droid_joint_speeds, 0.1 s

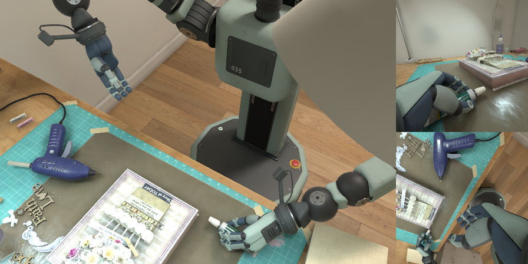R joints 152 39 54 89 59 -61 92, 484 -142 219, 32 87 -37, -26 -30 -92, 27, tips 13 19 105, 18 59 105, 3 59 105, -10 59 102. L joints 113 68 55 112 6 -1 -34, 548 174 14, 14 -76 -64, -97 1 -22, 18, tips 14 -23 104, 20 -54 105, 5 -53 105, -9 -36 46. Torso joints 465. Camera 830 290 722, -53 -35 -77, -54 84 -1

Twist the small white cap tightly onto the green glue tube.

[0.00, 0.00, 0.00, 0.00, 0.00, 0.00, 0.00, 0.66, 0.000, 0.000, 0.000, 0.000, 0.000, 0.000, 0.000, 0.000, 0.000, 0.000, 0.000, 0.000, 0.00, 0.00, 0.00, 0.00, 0.00, 0.00, 0.00, 0.95, -0.006, 0.140, 0.046, 0.012, -0.082, 0.032, 0.003, -0.055, 0.029, 0.000, 0.000, 0.000, 0.000]
